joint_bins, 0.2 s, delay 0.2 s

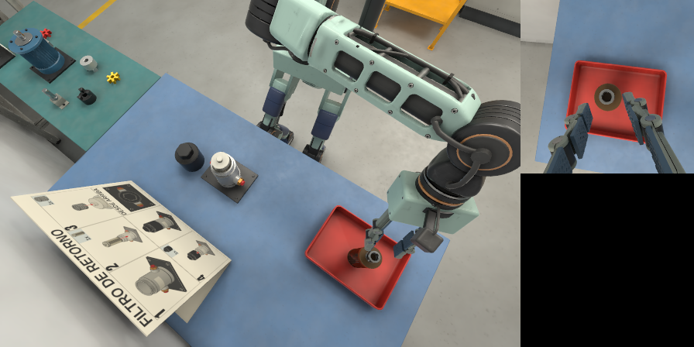R joints -3 56 81 76 -74 80 -118, 532 414 198, 34 10 -93, 28 -96 0, 46. Torso joints 289. Camera 673 250 721, -26 -24 -93, -52 85 -8

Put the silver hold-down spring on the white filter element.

128 128 128 127 128 128 128 85 128
